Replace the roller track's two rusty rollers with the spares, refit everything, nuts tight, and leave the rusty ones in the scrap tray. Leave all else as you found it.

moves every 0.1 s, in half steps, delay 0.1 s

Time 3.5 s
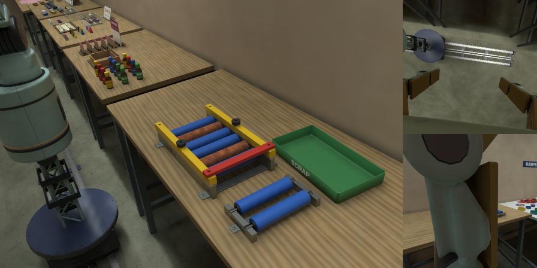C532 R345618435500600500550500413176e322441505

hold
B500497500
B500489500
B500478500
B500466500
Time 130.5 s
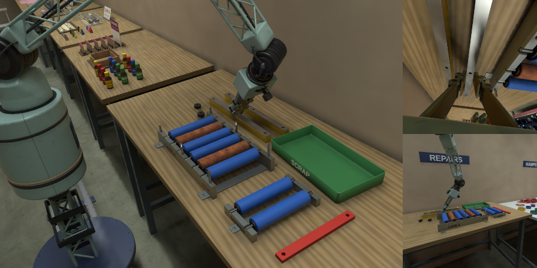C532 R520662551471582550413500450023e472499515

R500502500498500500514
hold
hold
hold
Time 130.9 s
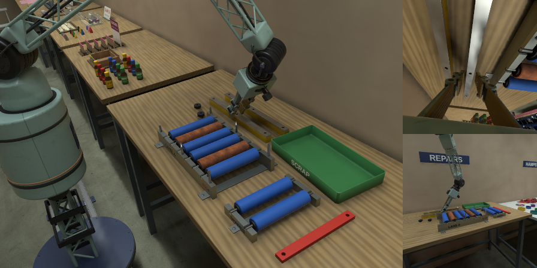C532 R520662551471582550413500450038e472499516

hold
hold
R500482500
R498466498500496498506
R488456490491470492500
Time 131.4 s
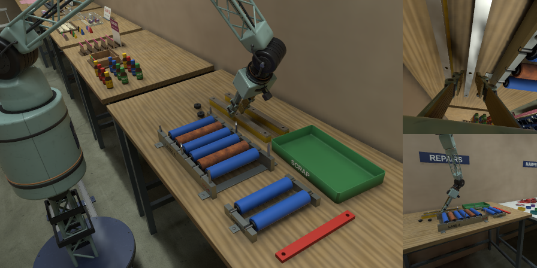C532 R520661551471582550413500450038e472498516

R476458477482444487500
R460460463479432482500
R443468443481430480500
R434476436483430479500
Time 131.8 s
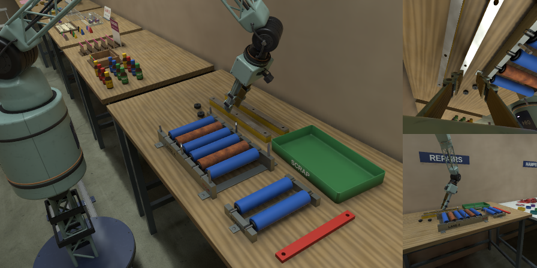C532 R514652546466589531435502424044e466487523

R432484433484430477500
R431488431488430476500
R431494433490428474500
R431498433494430475500
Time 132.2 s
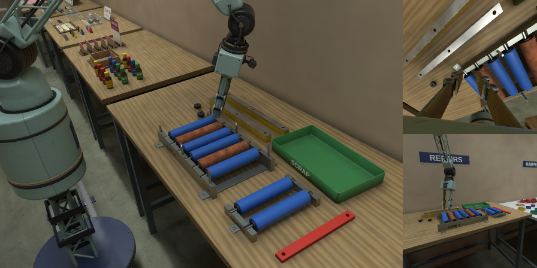C532 R500648532474596508481503402044e453470526

R434500438498432475500
R450502451502438478500
R465502467503446482500
R474504475502456486500
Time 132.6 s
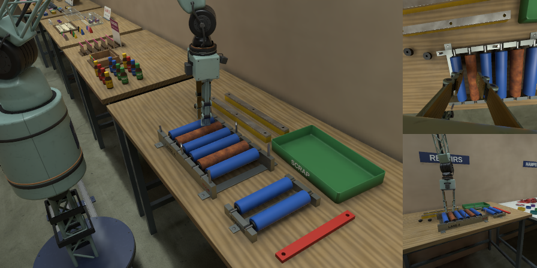C532 R486648518496600500536501407044e439456521

R481506480501476494500
R488506488
R496506497
hold
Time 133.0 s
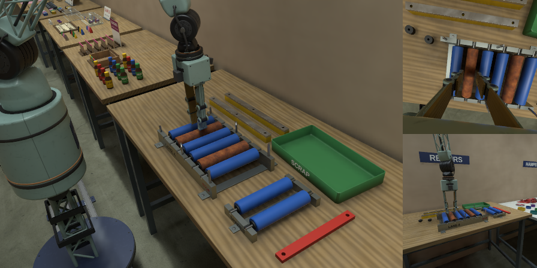C532 R482649515501600501551500414044e437455518

hold
R500508500
R500518498
R500532498
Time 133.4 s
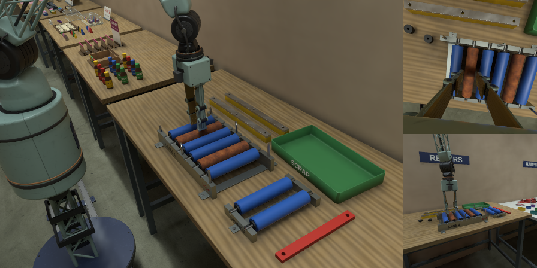C532 R482650515500600500550500413044e438456519

R498540500
R500534500
R500522500
R498510500
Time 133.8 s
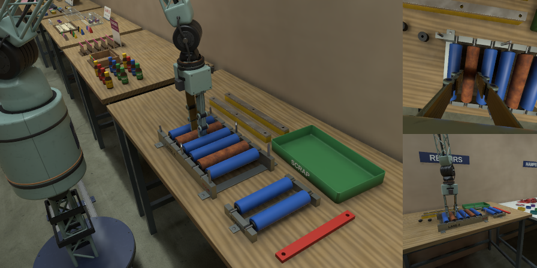C532 R482657515500600500550500413044e444461518

R500506500
hold
hold
R500502500500500500460
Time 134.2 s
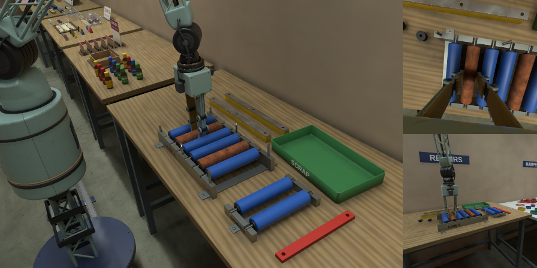C532 R482659515500600500550500413043e445462518

R500502500500500500460
R500502500500500500460
R500502500500500500490
R500502500500500500490
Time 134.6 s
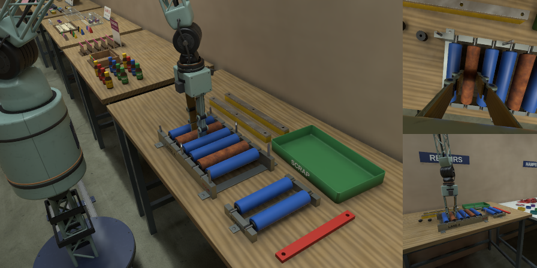C532 R482659515500600500550500413039e445462518

R500502500500500500490
hold
hold
hold
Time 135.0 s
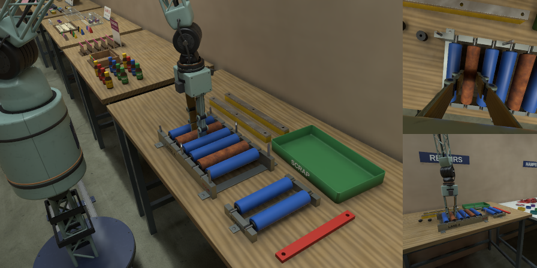C532 R482659515500600500550500413039e445462518

hold
hold
R502480500
R502458500
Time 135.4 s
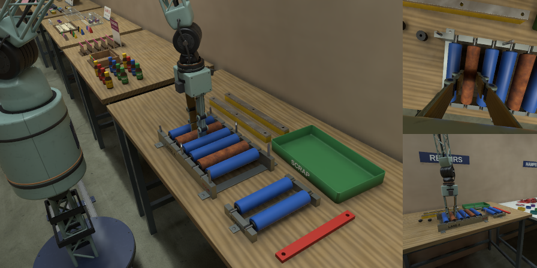C532 R482658515500600500550500414039e444461518

R500442500
R502440498500502500500
R509438495500516502500
R524438490500530500500
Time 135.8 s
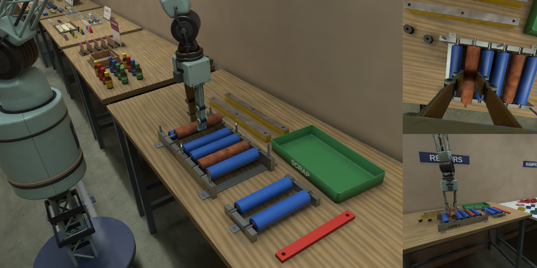C532 R482648515500600500550500413039e437454519

R550450482500536500500
R572460474500536500500
R587474467500536500500
R589484465500536500500
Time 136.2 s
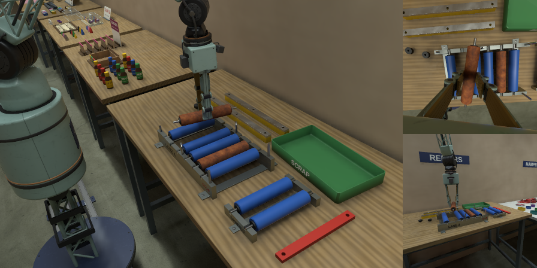C532 R492636511500600500526500404039e432450517

R591492465498536498500
R591498465499536496500
R593502466497536493500
R593506466499536496500
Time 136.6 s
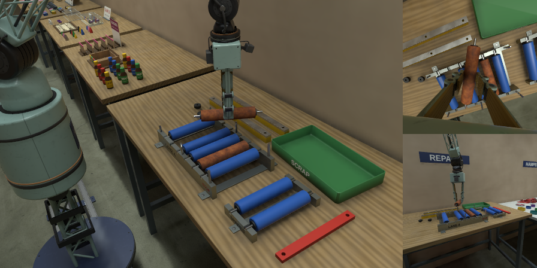C532 R511634503498600501499501400039e440458513

R593508466499536496500
R592510463499536496500
R591512465497536493500
R591514465497536493500
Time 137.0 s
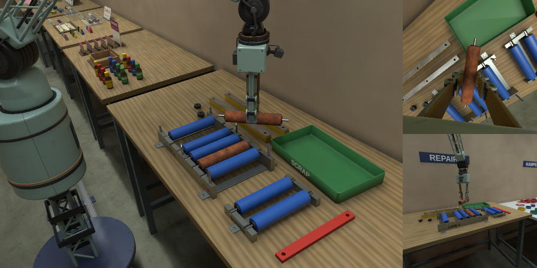C532 R532635495497600501471500404039e450469508

R591516465497536495500
R591518465499536496500
R591522467499536496500
R591522467499536494500
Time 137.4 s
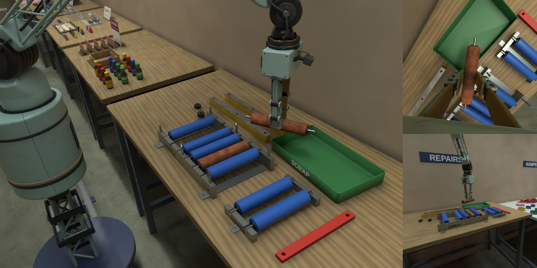C532 R551638488497600501445499416039e461483504

R591524465497536493500
R591526465497536493500
R589530467499536494500
R585530468499536494500
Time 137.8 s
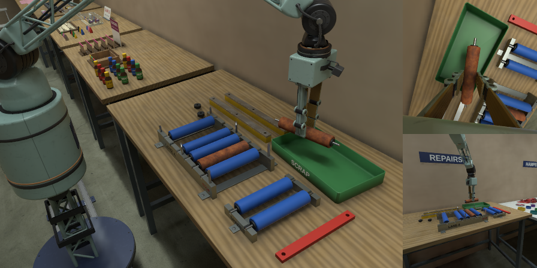C532 R571643480497600500424498435039e472502500

R572530474499536494500
R554526481497534495500
R532522489497520495500
R517516497499506496500
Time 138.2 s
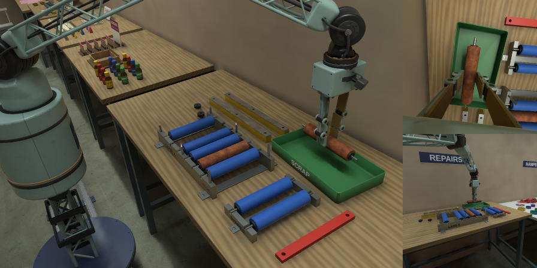C532 R586649474498600501409498458039e480522496

R506508499
hold
hold
hold
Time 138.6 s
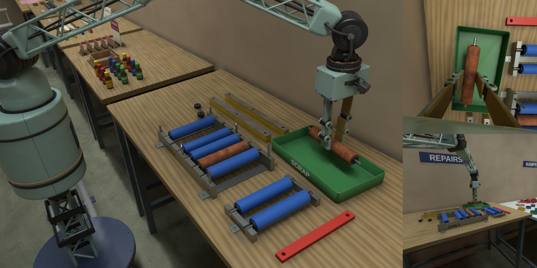C532 R588652473500600500408500460039e481525496

R504510503500498500500
R506524503500496500500
R504542503500496500500
R502550500
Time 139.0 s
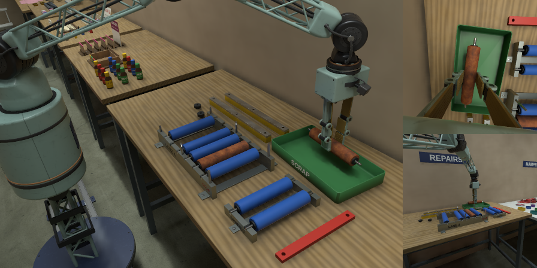C532 R589654474500600500409500459039e481527496

R502542500
R500530500
R500514500
hold
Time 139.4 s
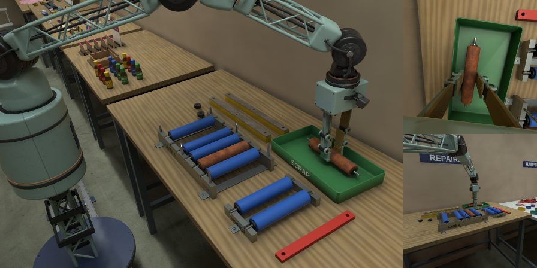C532 R589663474499600500409500458039e483533496

hold
R498502500500500500510
R500502500500500500505
hold
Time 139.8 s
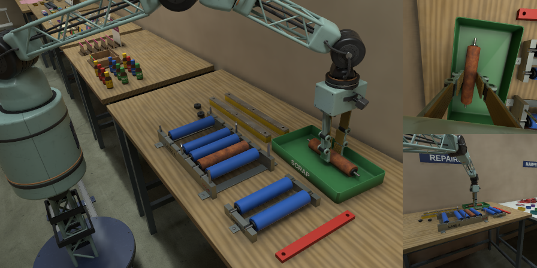C532 R589664474500600500409500458040e483532496

hold
hold
hold
hold
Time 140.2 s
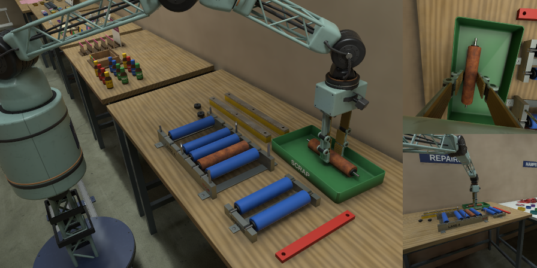C532 R589664474500600500409500458044e483533496

hold
R500486500
R500470500
R500458500
R496460497500496500505
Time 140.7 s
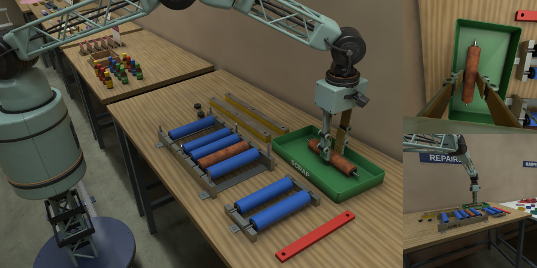C532 R589661474500600500409500458044e483531496

R478466486500474500500
R457468470500450500500
R435474454500438500500
R422482446500438502500
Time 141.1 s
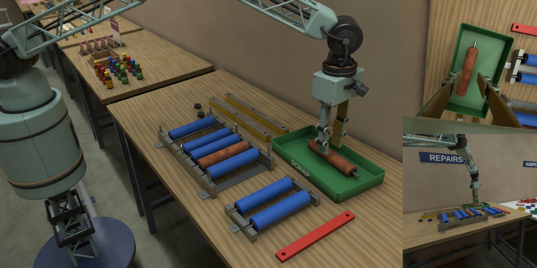C532 R584653471501600500419500441049e479520494

R415488442500438502500
R415492440500438502500
R413496440501438504500
R413498440499440504500
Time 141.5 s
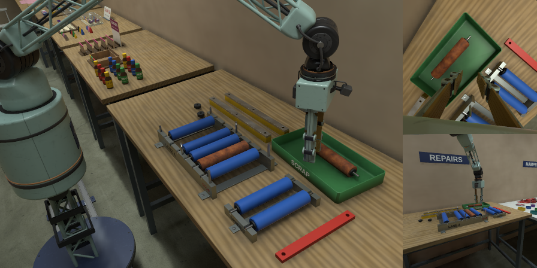C532 R567650459502600500455501410049e469503487

R413500440499440504500
R413500438499438504500
R415504440499438504500
R417508443499438504500
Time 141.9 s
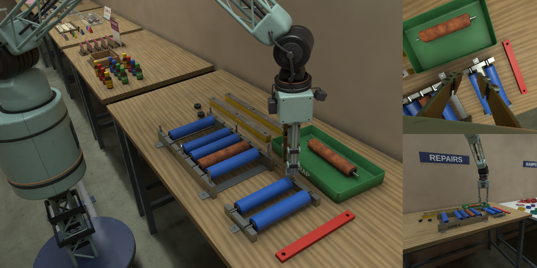C532 R547650445502600500501500400049e460492478

R429508451499440504500
R444512462499442504500
R466514476497464504500
R482510487
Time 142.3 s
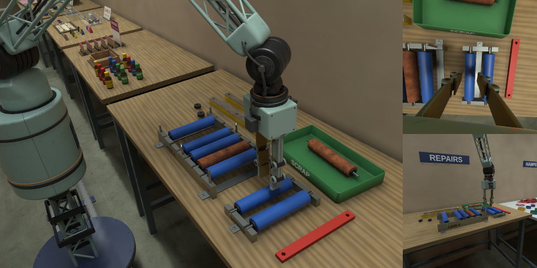C532 R532652435501600501546500411049e453487471

R493506495
hold
R502500500500500502500
hold
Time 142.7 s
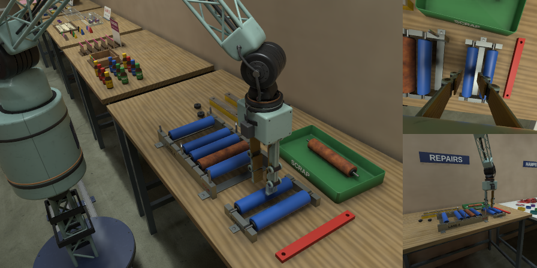C532 R529654433501600500550500413049e452487470

hold
R500510500
R500520502
R500532502
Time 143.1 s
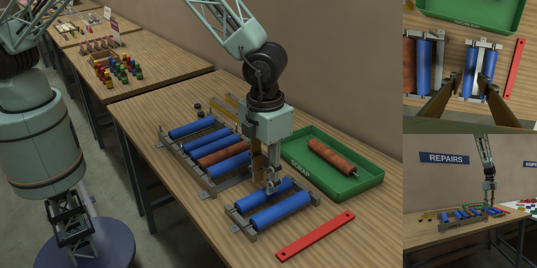C532 R529654433500600500550500413049e453488470

R498538500
R500534500
R500524500
R500512500
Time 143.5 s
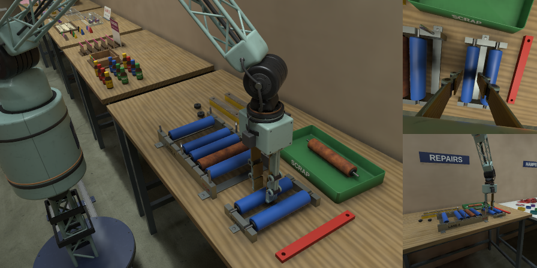C532 R529662433499600500550500413049e455492468

hold
hold
R500498500500500500460
R500500500500500500460
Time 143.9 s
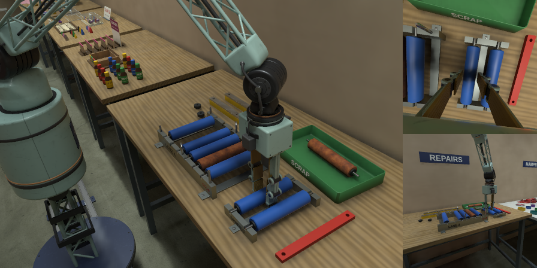C532 R529663433500600500550500413049e456493468

R500500500500500500460
hold
R500500500500500500460
hold
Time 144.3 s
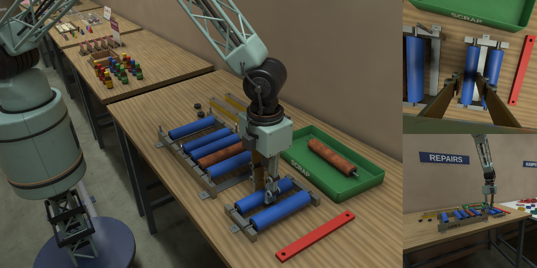C532 R529663433500600500550500413039e456493468

hold
hold
R500470500
R498438502
R491422515
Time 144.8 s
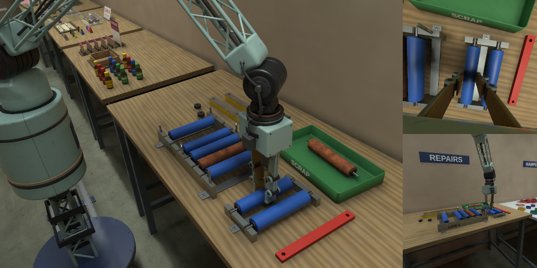C532 R529662433500600500550500413039e455492469

R483430529
R468442555
R454450575
R450464589
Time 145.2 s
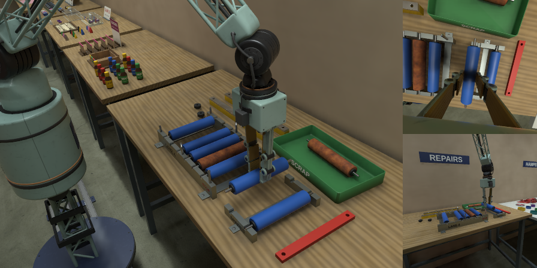C532 R525646440501600500550499413039e448478475

R447474592
R447482592
R445486594
R445490594
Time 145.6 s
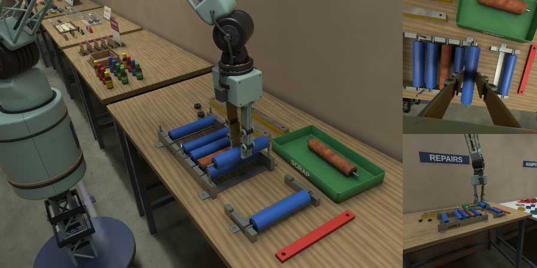C532 R514640460501600499550498413039e441465487

R445494594
R445498594
R445502594
R445504594
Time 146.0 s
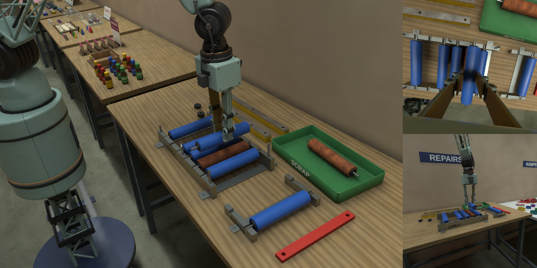C532 R502639480501600499550498413039e436457499

R445508594
R445512594
R448518590
R456522578
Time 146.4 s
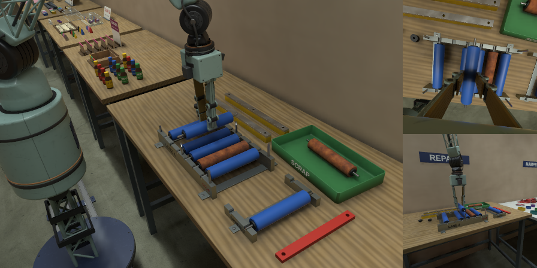C532 R490640501501600499550498413039e433452511

R465524561
R479522537
R491518517
R497510504
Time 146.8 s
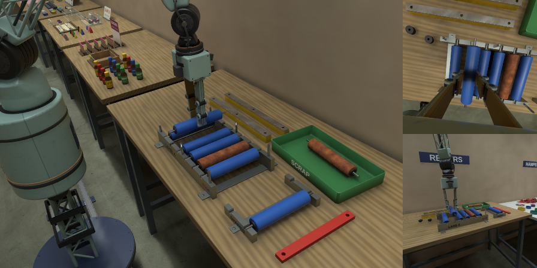C532 R482645515500600499550499414039e435453519

R500504500
hold
hold
R502512500
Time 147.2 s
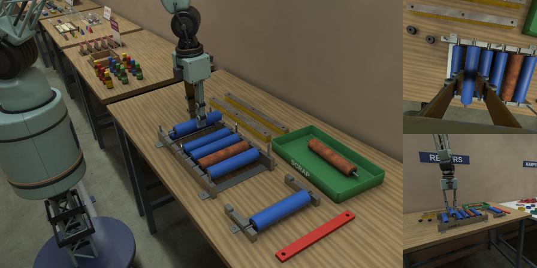C532 R482647515500600500550500413039e436454519

R502524502
R502540502
R500546500
R500542500
